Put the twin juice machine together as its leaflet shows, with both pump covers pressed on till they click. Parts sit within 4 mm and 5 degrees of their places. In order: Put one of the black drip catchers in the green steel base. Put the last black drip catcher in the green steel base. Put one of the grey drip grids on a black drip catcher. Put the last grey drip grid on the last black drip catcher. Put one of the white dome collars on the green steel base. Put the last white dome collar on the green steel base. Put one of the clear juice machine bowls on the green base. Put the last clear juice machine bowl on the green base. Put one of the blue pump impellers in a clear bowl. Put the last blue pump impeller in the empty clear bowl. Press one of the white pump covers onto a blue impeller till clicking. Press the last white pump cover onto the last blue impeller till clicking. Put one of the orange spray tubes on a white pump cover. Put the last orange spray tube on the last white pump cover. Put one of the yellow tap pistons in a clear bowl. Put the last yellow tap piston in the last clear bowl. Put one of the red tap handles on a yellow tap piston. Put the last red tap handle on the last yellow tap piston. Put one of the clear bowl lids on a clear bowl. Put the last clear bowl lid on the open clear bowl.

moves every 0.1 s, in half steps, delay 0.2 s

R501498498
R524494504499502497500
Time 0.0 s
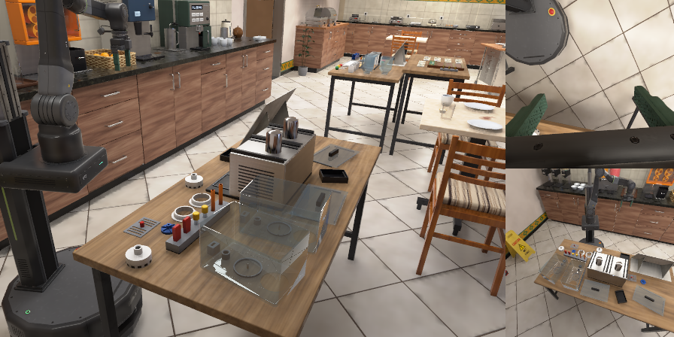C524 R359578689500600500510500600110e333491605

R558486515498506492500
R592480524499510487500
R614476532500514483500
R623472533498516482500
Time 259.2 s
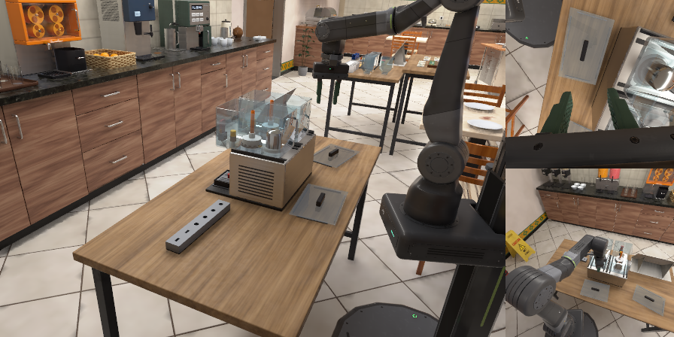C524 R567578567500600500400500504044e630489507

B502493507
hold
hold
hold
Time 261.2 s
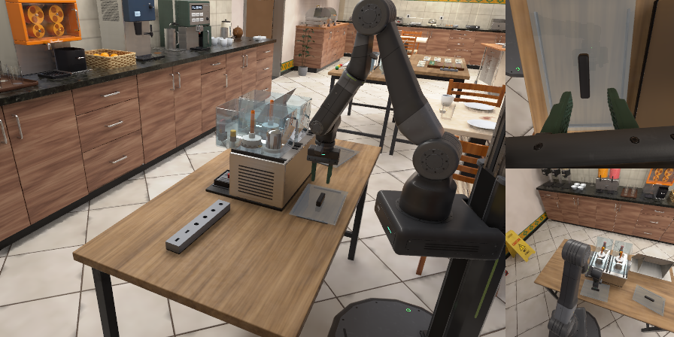C524 R572655565500600500406500534044e586509536

hold
R501498498
hold
hold
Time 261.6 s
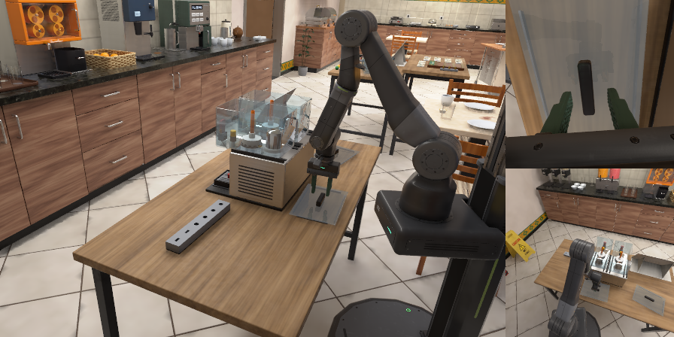C524 R573664564500600500407500538044e579516541

hold
R503498499
R504496498
hold
R501498498
hold
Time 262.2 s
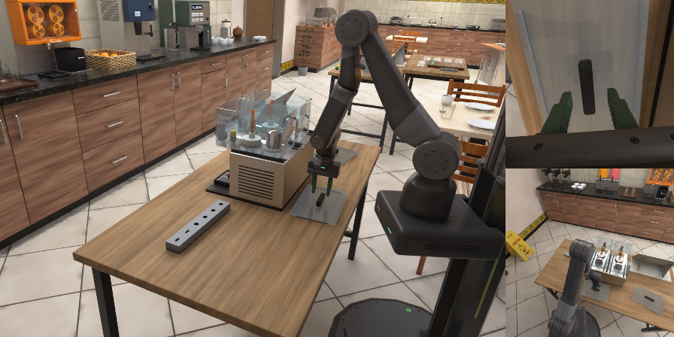C524 R573664564500600500407500538044e579515541

hold
R502518497499502502500
R505534493
R503538495
R501530498
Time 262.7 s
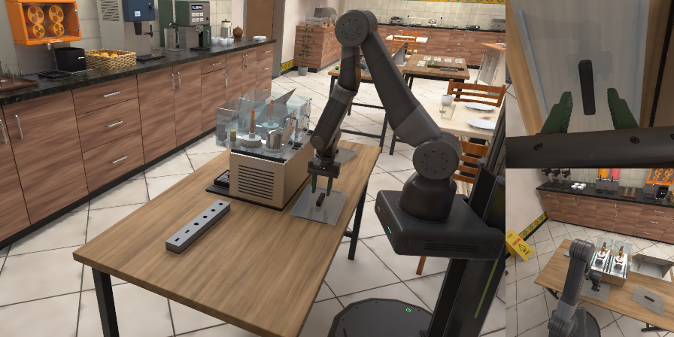C524 R574666564500600500408500538044e576519543

R501518498
hold
hold
R503498499500500500460
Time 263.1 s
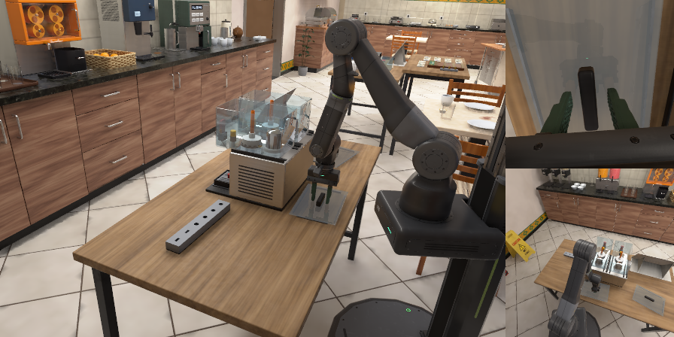C524 R574672563500600500408500539044e573523545

R503498499500500500460
R500498500500500500460
R501498498500500500460
R501498498500500500480
